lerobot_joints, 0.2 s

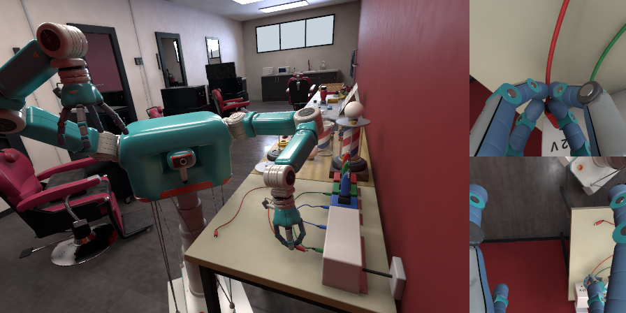R joints 124 63 -70 91 129 -115 -24, 365 -205 438, 0 0 -100, 0 100 0, 126, tips 0 -73 123, 72 0 123, 0 72 123, -72 0 123. L joints 88 59 -90 98 84 -70 32, 523 257 57, 19 6 -98, -87 47 -14, 9, tips 0 9 122, 8 0 122, 0 -13 121, -10 0 121. Torso joints 400. Base. Camera 1017 -28 574, -90 25 -37, 30 95 -9
{"right_j1.pos": 124.4, "right_j2.pos": 63.4, "right_j3.pos": -69.6, "right_j4.pos": 91.5, "right_j5.pos": 129.4, "right_j6.pos": -114.9, "right_j7.pos": -23.5, "right_grip.pos": 100, "right_thumb_x.pos": 0.0, "right_thumb_y.pos": -72.6, "right_thumb_z.pos": 123.2, "right_index_x.pos": 72.4, "right_index_y.pos": 0.0, "right_index_z.pos": 123.3, "right_middle_x.pos": 0.0, "right_middle_y.pos": 72.4, "right_middle_z.pos": 123.3, "right_ring_x.pos": -72.4, "right_ring_y.pos": 0.0, "right_ring_z.pos": 123.3, "left_j1.pos": 87.6, "left_j2.pos": 58.6, "left_j3.pos": -90.2, "left_j4.pos": 98.3, "left_j5.pos": 84.0, "left_j6.pos": -70.2, "left_j7.pos": 31.9, "left_grip.pos": 7, "left_thumb_x.pos": 0.0, "left_thumb_y.pos": 9.0, "left_thumb_z.pos": 122.2, "left_index_x.pos": 7.8, "left_index_y.pos": 0.0, "left_index_z.pos": 122.2, "left_middle_x.pos": 0.0, "left_middle_y.pos": -13.3, "left_middle_z.pos": 121.4, "left_ring_x.pos": -9.9, "left_ring_y.pos": 0.0, "left_ring_z.pos": 120.8, "t1.pos": 400.0, "forward.pos": 0.0, "left.pos": 0.0, "turn_left.pos": 0.0}

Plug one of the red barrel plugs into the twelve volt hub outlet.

{"right_j1.pos": 124.4, "right_j2.pos": 63.4, "right_j3.pos": -69.6, "right_j4.pos": 91.5, "right_j5.pos": 129.4, "right_j6.pos": -114.9, "right_j7.pos": -23.5, "right_grip.pos": 100, "right_thumb_x.pos": 0.0, "right_thumb_y.pos": -72.5, "right_thumb_z.pos": 123.2, "right_index_x.pos": 72.3, "right_index_y.pos": 0.0, "right_index_z.pos": 123.3, "right_middle_x.pos": 0.0, "right_middle_y.pos": 72.3, "right_middle_z.pos": 123.3, "right_ring_x.pos": -72.3, "right_ring_y.pos": 0.0, "right_ring_z.pos": 123.3, "left_j1.pos": 86.2, "left_j2.pos": 56.8, "left_j3.pos": -90.8, "left_j4.pos": 94.6, "left_j5.pos": 82.8, "left_j6.pos": -70.0, "left_j7.pos": 36.1, "left_grip.pos": 0, "left_thumb_x.pos": 0.0, "left_thumb_y.pos": 5.9, "left_thumb_z.pos": 120.9, "left_index_x.pos": 2.6, "left_index_y.pos": 0.0, "left_index_z.pos": 119.0, "left_middle_x.pos": 0.0, "left_middle_y.pos": -10.0, "left_middle_z.pos": 120.3, "left_ring_x.pos": -8.3, "left_ring_y.pos": 0.0, "left_ring_z.pos": 120.1, "t1.pos": 399.9, "forward.pos": 0.2, "left.pos": 0.0, "turn_left.pos": 0.0}
